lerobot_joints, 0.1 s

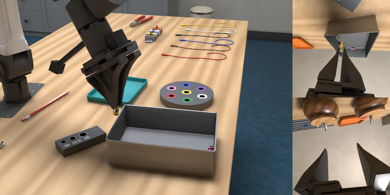R joints -29 -61 154 30 53 -20, 278 -320 127, 88 19 -44, -20 98 2, 75. L joints 31 0 111 36 93 4, 377 115 111, 50 -23 -84, 44 90 1, 11. Camera 542 -482 433, -15 88 -45, 99 16 -1
{"right_j1.pos": -29.4, "right_j2.pos": -60.6, "right_j3.pos": 153.8, "right_j4.pos": 29.6, "right_j5.pos": 53.5, "right_j6.pos": -19.9, "right_grip.pos": 100, "left_j1.pos": 31.4, "left_j2.pos": 0.0, "left_j3.pos": 110.6, "left_j4.pos": 36.4, "left_j5.pos": 93.3, "left_j6.pos": 4.4, "left_grip.pos": 14}

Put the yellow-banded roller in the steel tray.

{"right_j1.pos": -29.4, "right_j2.pos": -60.6, "right_j3.pos": 153.8, "right_j4.pos": 29.6, "right_j5.pos": 53.5, "right_j6.pos": -19.9, "right_grip.pos": 100, "left_j1.pos": 27.2, "left_j2.pos": 9.3, "left_j3.pos": 101.7, "left_j4.pos": 36.7, "left_j5.pos": 91.9, "left_j6.pos": 1.5, "left_grip.pos": 9}
